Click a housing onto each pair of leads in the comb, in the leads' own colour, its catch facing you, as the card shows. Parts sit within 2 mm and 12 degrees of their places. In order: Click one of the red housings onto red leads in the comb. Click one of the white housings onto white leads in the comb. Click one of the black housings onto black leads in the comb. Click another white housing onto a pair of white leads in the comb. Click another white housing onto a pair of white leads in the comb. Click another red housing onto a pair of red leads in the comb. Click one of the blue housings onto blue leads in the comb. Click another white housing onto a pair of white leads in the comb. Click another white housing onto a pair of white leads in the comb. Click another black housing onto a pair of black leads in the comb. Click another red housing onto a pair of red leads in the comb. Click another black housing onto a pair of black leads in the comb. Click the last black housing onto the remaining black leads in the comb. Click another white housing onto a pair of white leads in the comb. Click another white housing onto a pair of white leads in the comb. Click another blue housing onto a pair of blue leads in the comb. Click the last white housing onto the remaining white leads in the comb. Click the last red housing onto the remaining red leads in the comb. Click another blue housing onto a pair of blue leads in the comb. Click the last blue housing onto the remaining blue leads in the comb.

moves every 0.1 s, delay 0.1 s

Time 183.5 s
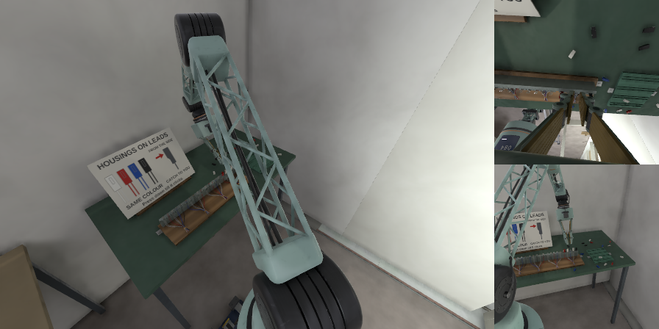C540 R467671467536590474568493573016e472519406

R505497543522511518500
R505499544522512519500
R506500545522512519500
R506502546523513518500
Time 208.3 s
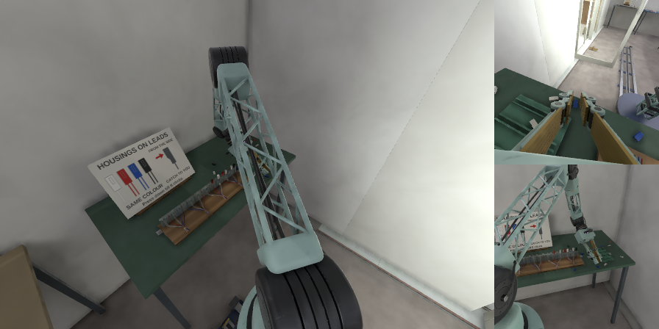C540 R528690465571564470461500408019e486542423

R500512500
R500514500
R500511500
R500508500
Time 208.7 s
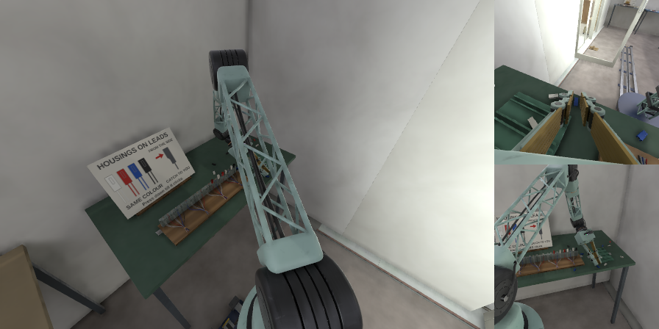C540 R528694465571564470461500408019e486544424

R500506500
R500503500
R500502500500500501481
hold
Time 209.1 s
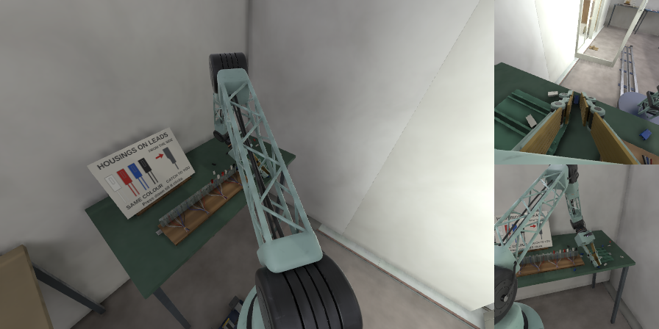C540 R528697465571564470461500408019e486546425

hold
hold
hold
hold
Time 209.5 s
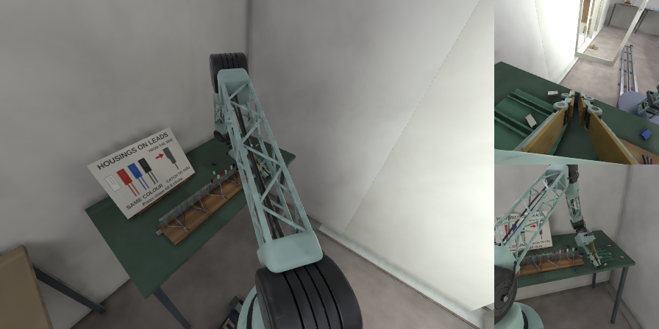C540 R528697465571564470461500408010e486546425

R500499500
R500497500
R500493500
R499487500498497501500
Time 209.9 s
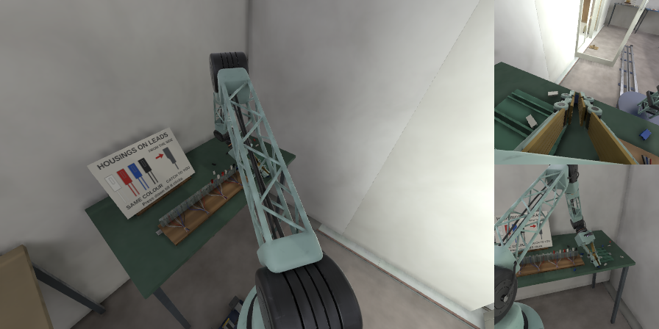C540 R528696465571564470461500408010e486546424

R497482500495493503500
R495481501490489506500
R493481502486485508500
R491483502483482510500
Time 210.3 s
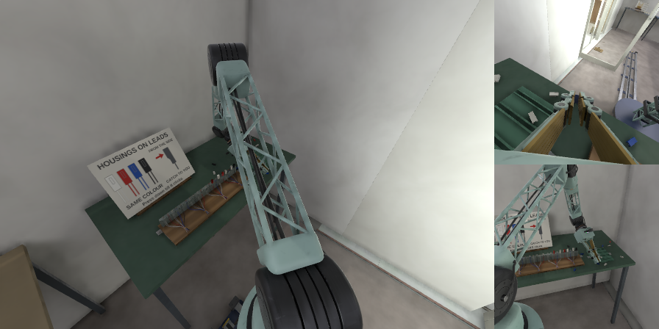C540 R526689466570566473473489404010e486539422

R488482502482480511500
R486484501482480511500
R485485502482480511500
R483487502482480511500
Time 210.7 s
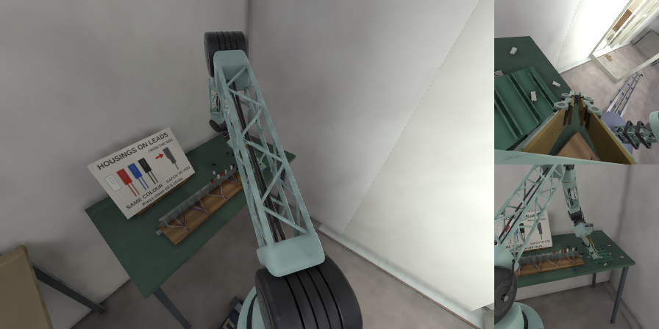C540 R521682466567570475505463407010e485531418

R482488502481480511500
R481489501481479511500
R480490501482479511500
R479491500482480512500
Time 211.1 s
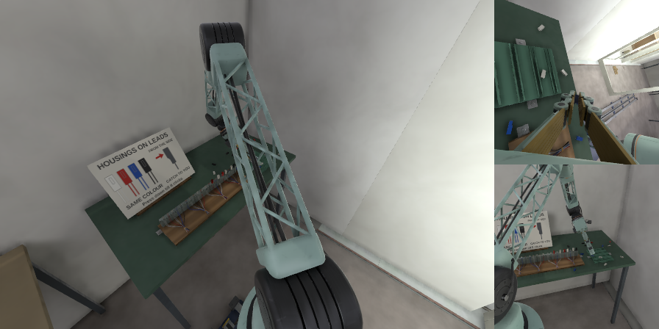C540 R514677467564573476538443427010e483526414

R478491500482480512500
R479492500481480512500
R478494500481480511500
R477495500481479511500
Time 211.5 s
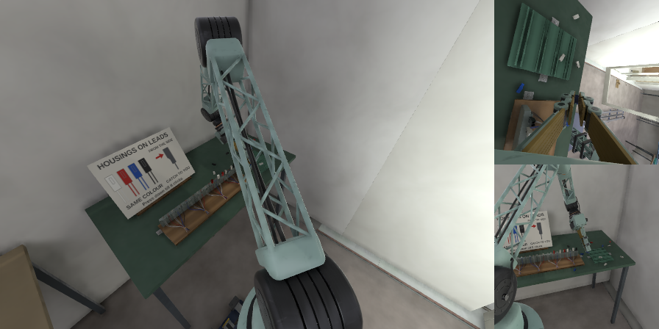C540 R505674467559577475565437458010e481523412

R476495499482479511500
R476495498482479512500
R476495498482480512500
R476496498481480511500
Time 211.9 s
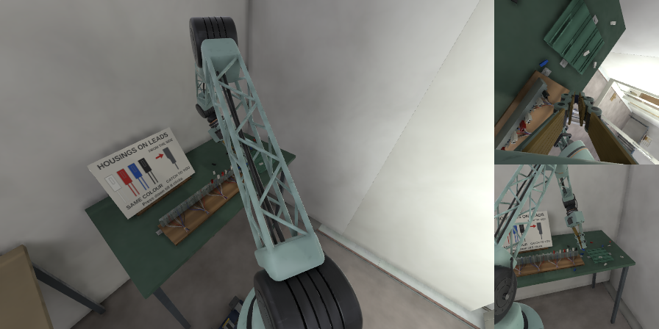C540 R495672467555579472582443498010e478522411

R476497498481480511500
R475498497481479511500
R475498496482480512500
R475499496482479512500
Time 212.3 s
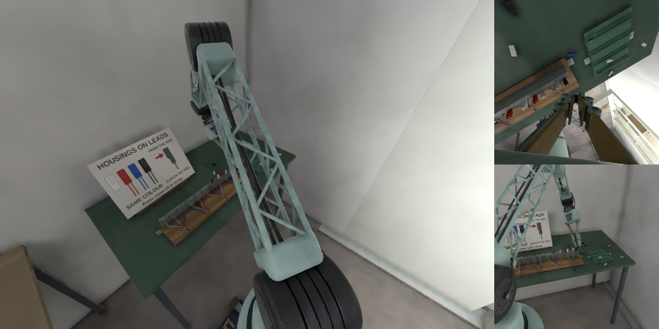C540 R485670465551579467584460536010e474525411

R476500496482480511500
R477502496483482510500
R480503496485484509500
R484504497488487507500
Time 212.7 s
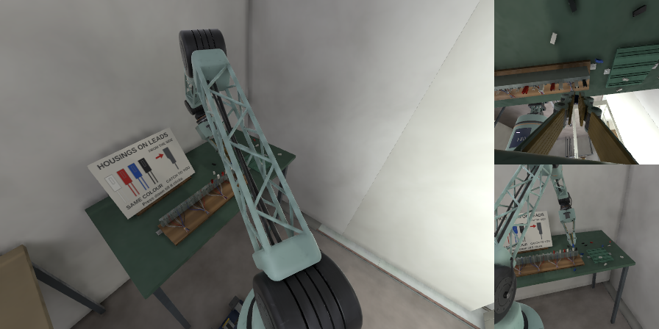C540 R475670464550578462574485566010e469529411

R488505497491490506500
R493506499494493504500
R497506499496496503500
hold
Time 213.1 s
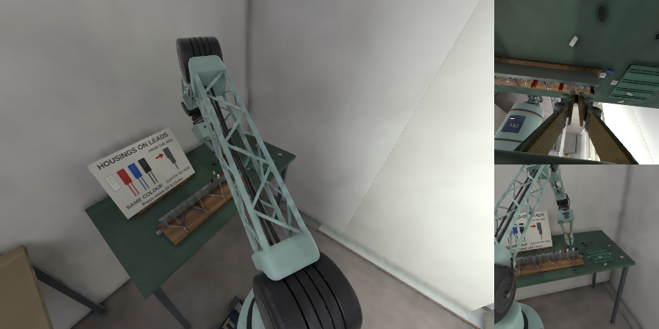C540 R470672463549577459565499576010e466534412

hold
hold
hold
R500504500499500501500
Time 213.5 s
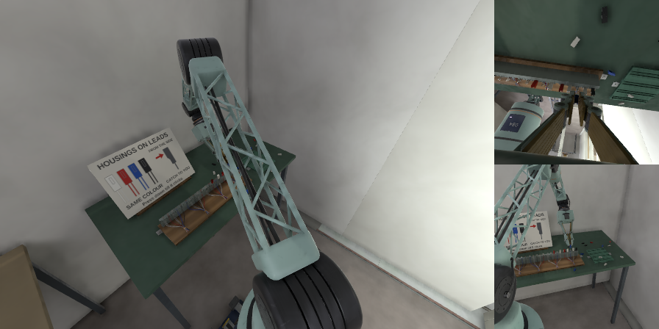C540 R470673463549577459564500577010e466535413

R500507500
R500509501499501501500
R500508500
R500507500
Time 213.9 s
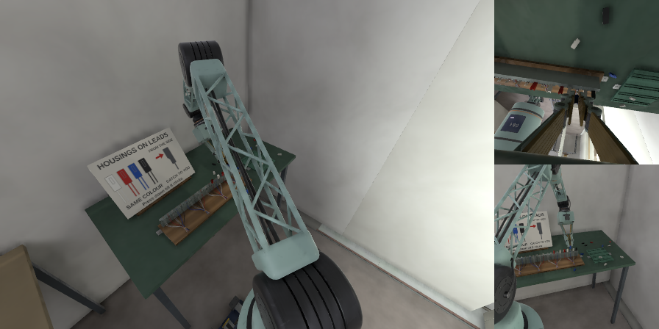C540 R470676463548577457565502576010e466537414

R500506500
hold
hold
hold
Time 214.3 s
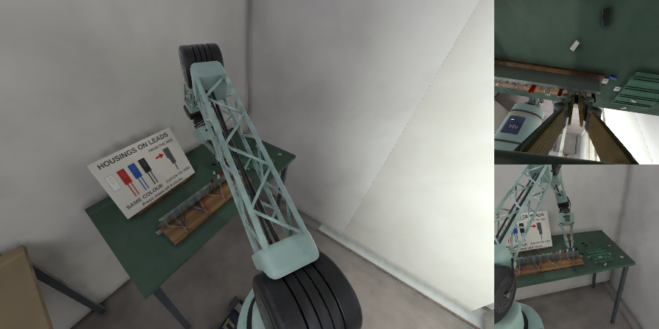C540 R470678463548577457565502576010e466539415

R500505500
R500510500
R500513500
R500513500
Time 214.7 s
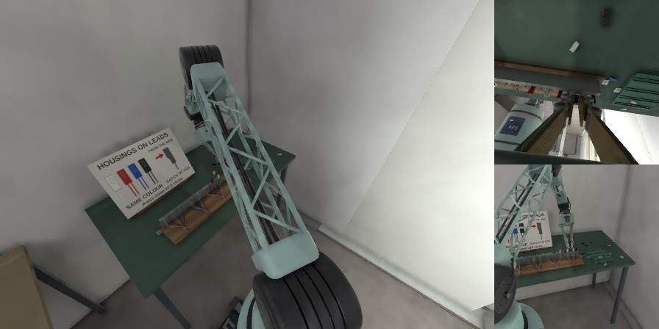C540 R470680463548577457565502576010e466540415

R500511500
hold
hold
hold
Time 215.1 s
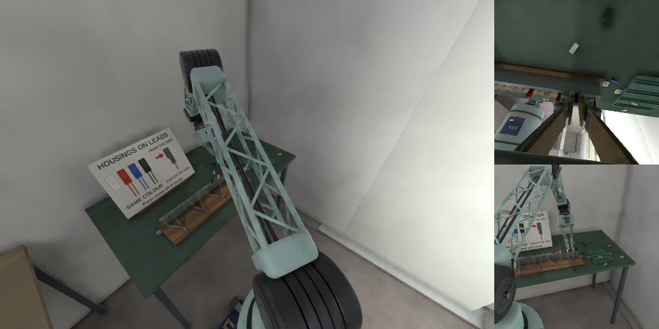C540 R470681463549576457565502576010e465543416

R501502499
R501499499
R501498499
hold
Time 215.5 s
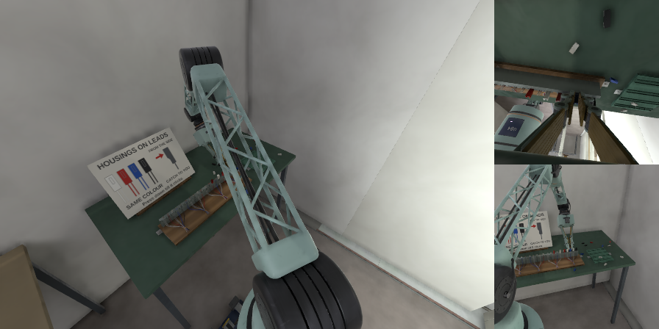C540 R470681463548577458565502576010e466541415

hold
R500498500499500499510
R500498500499500499504
hold
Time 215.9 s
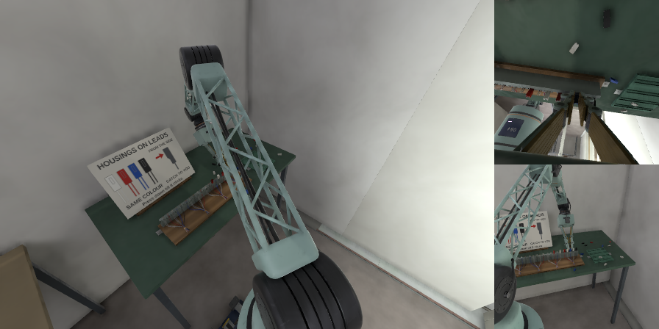C540 R470681463547577458565502576016e466540415

hold
hold
hold
R500498500
R500496500
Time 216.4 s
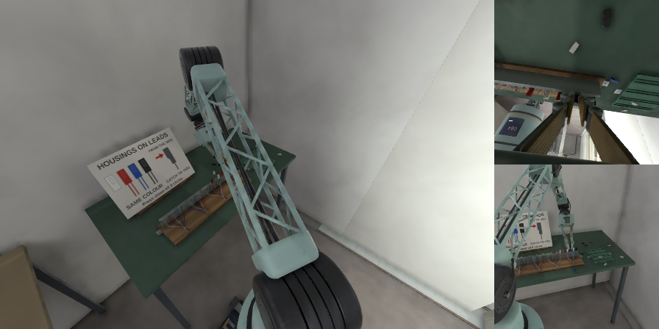C540 R470681463548577457565502576013e466541415

R500492500
R500488500
R503485502501502500500
R509484506503507500500
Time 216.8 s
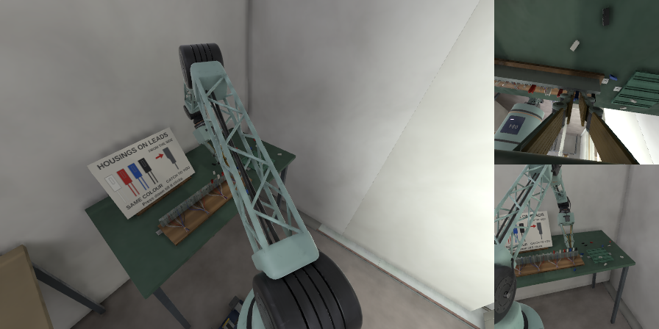C540 R470677463548577457565502576014e466539415

R516485511506513499505
R522489515508519499500
R526494517510524499500
R530497519511526499500
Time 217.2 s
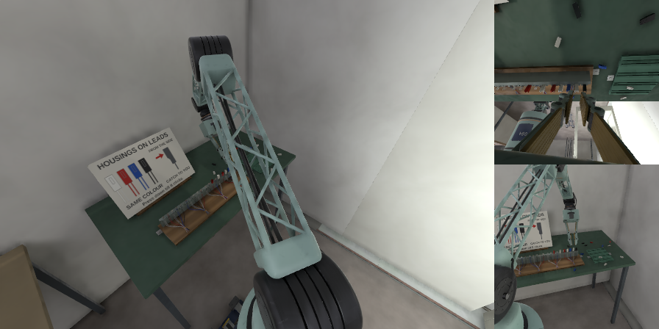C540 R477672468540580456579494561019e474534415

R531499518511527499500
R531501518512527499500
R531503517512527499500
R530503516512527499500
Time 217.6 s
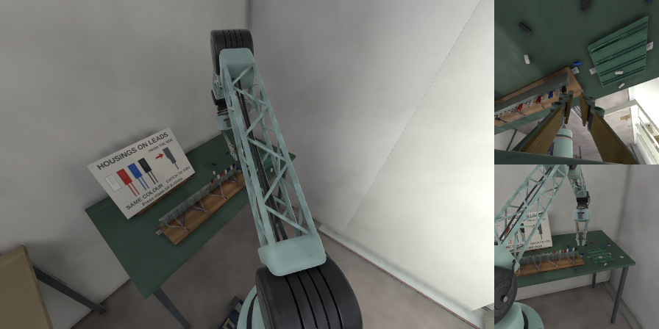C540 R490672475525587457596485525019e489530418

R529504516512526499500
R529504515512526499500
R529505514513526499500
R530507513513527498500
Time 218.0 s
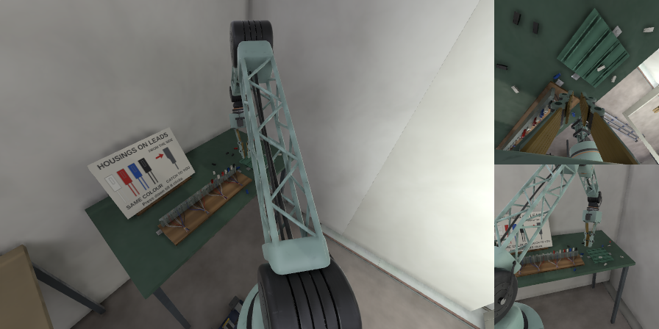C540 R502674482511593464597482485019e504525419

R528508513513527498500
R527510512513526498500
R526511511513526499500
R525511510513526499500
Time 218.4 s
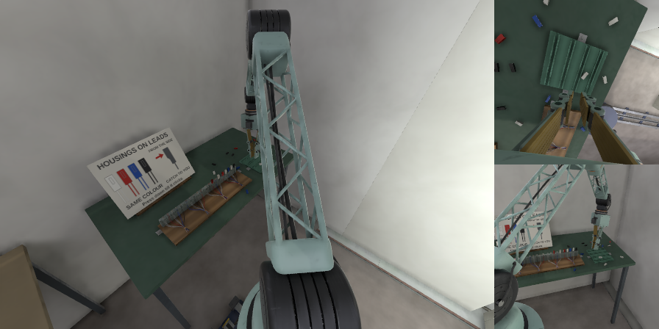C540 R513678487503597477583485447019e516519417

R523514508513525498500
R518515506511522498500
R513514503510519498500
R509512502508515499500
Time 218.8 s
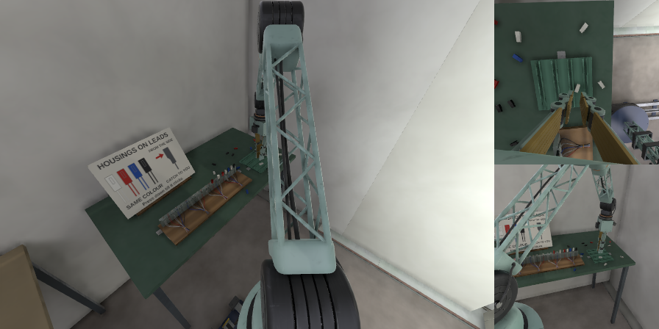C540 R522683490499600492559494420019e523515415

R504511500506511499500
R502509500504507499500
R501507500
hold
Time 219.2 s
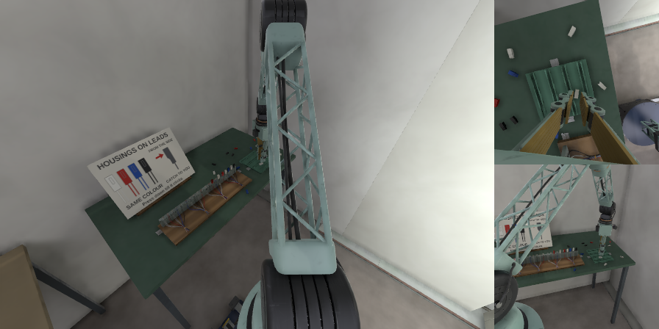C540 R524688490500600500547500412019e525513414

hold
hold
R500506500
R500512500
R500515500
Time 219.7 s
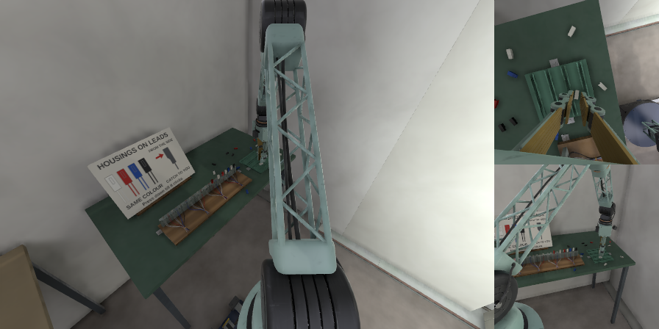C540 R524689490500600500547500412019e525514414

R500512500
R500508500
R500506500
R500503500
